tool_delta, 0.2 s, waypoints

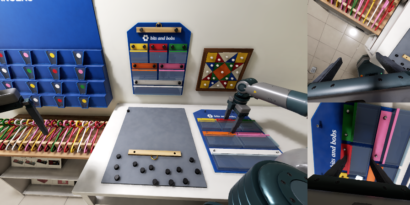R 458 521 554, 0 100 1, -4 1 -100, 86. L -447 327 274, 0 100 0, 82 0 57, 128. Base. Head -35 33. Camera 1345, 0 55 84, 100 0 0

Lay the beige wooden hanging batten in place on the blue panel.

R500501495500500500500 L500500500500500500500 B500500500 E501500
